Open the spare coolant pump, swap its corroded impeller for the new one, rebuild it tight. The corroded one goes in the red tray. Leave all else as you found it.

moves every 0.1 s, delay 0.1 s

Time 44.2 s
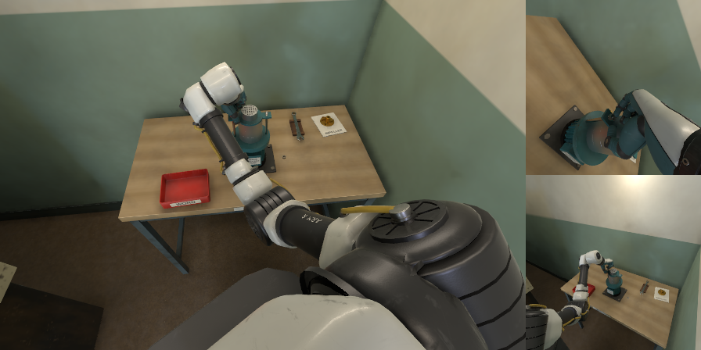C554 R479630399525597507471500596008t517531606i518564608m507543575r490540566l479539559e506614307 E464554

R506498514
R524497511
R526499498
R520500489t495501500
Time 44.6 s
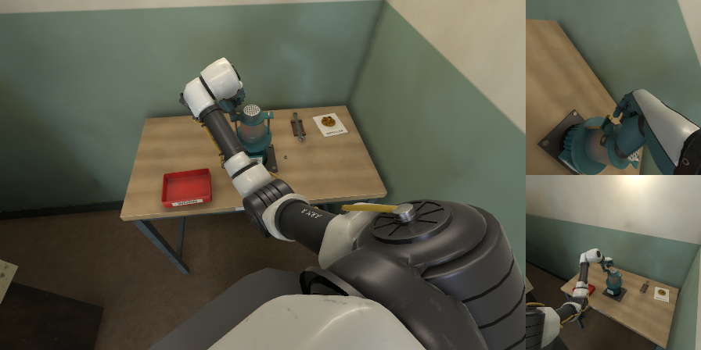C554 R485629403525597508472500596008t520530607i518563608m507543575r490540566l479539559e512614311 E464554

R497500485t496502499
R478498488t499501500
R474497499
R483498509
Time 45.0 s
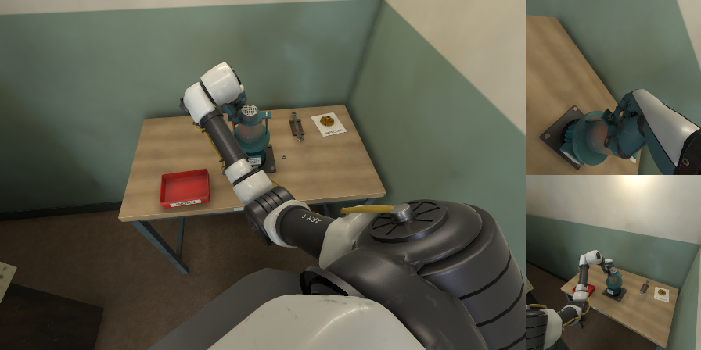C554 R479630399525597507471500596007t517531606i518564608m507543575r490540566l479539559e506614307 E464554

R506498514
R524498510
R526498498
R520499489t494501500
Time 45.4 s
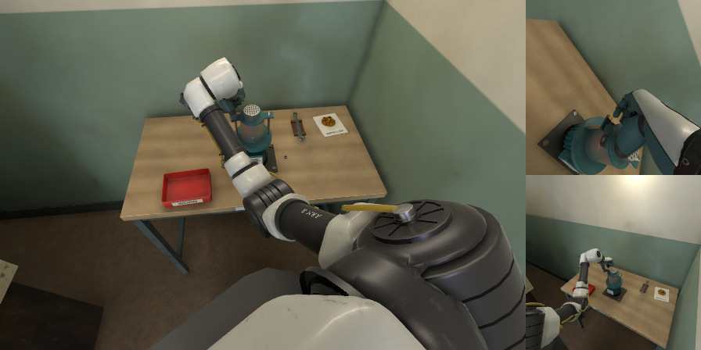C554 R485629403525597508472500596008t520530607i518563608m507543575r490540566l479539559e512614311 E464554

R496499485t497501499
R477498487
R474498498t500501500
R485499509t501500500
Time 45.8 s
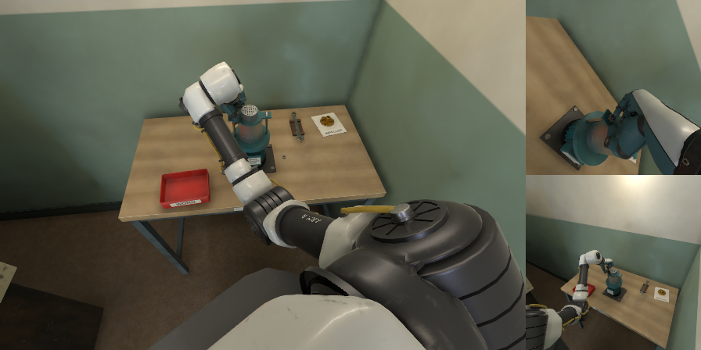C554 R479629399525597507471500596008t517531606i518564608m507543575r490540566l479539559e506614307 E464554

R507498514
R523497511
R525498498
R515498488t497503499
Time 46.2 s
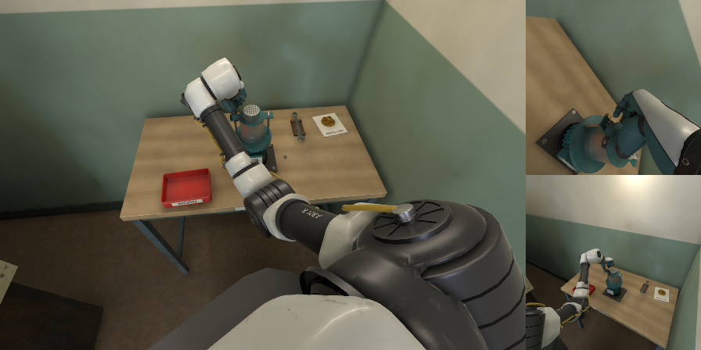C554 R485629403525597508471500596008t518530607i518563608m507543575r490540566l479539559e511614311 E464554

R493499483
R476498486
R475498499
R486499510
